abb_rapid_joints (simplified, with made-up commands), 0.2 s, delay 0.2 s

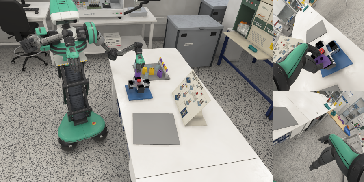R joints 106 23 -77 80 -110 91 -126, 556 -44 454, 0 0 -100, 100 0 0, 96, tips 15 -12 123, 21 106 124, 4 106 125, -13 107 122, -28 104 102. L joints 6 34 41 103 53 -98 -33, 390 512 201, 2 -2 -100, -98 22 -2, 25, tips 15 -26 124, 23 -66 126, 6 -66 125, -10 -42 56, -22 -42 51. Torso joints 414. Base. Camera 1860 -256 1245, -70 37 -61, 43 90 5
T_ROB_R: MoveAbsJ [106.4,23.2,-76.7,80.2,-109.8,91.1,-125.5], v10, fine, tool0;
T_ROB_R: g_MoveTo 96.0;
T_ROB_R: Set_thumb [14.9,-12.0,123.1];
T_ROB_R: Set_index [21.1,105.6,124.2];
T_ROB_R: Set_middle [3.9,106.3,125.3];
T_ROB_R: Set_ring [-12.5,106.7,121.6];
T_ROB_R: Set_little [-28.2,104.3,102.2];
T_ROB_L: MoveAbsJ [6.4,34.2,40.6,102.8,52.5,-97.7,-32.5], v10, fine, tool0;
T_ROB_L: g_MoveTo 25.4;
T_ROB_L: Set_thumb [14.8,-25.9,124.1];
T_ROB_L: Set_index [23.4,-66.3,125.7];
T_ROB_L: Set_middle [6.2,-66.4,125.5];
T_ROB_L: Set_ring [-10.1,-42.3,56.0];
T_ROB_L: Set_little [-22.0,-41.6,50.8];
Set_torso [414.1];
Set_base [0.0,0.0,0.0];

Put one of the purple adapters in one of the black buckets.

T_ROB_R: MoveAbsJ [106.4,23.2,-76.7,80.3,-109.8,91.1,-125.5], v10, fine, tool0;
T_ROB_L: MoveAbsJ [3.8,31.7,40.4,101.4,51.4,-93.7,-35.3], v150, fine, tool0;
T_ROB_L: g_MoveTo 10.8;
T_ROB_L: Set_thumb [16.8,-43.0,118.8];
T_ROB_L: Set_index [22.3,-56.5,123.5];
T_ROB_L: Set_middle [5.5,-57.5,122.3];
T_ROB_L: Set_ring [-10.5,-41.8,56.7];
T_ROB_L: Set_little [-21.7,-41.6,50.7];
Set_base [-0.2,0.1,0.0];
